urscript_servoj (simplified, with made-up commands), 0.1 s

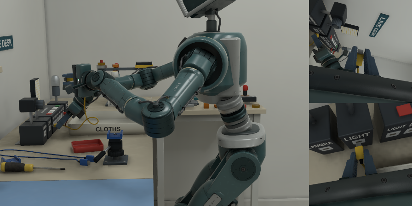R joints 67 10 -78 72 -149 64 56, 643 18 54, 68 13 -72, 21 -98 1, 16. L joints 29 62 -28 125 -142 22 -58, 530 192 264, 84 -55 -5, 5 -2 100, 16. Torso joints 348. Base. Camera -89 1674 466, 19 -96 -18, -98 -19 -2
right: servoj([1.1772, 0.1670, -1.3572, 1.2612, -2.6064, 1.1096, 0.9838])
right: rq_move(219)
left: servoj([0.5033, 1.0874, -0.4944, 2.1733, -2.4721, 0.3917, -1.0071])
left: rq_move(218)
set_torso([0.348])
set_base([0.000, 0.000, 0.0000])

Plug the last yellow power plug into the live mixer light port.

right: servoj([1.1636, 0.1557, -1.3649, 1.2285, -2.6262, 1.0771, 0.9876])
right: rq_move(255)
left: rq_move(255)
set_base([0.000, 0.000, -0.0001])
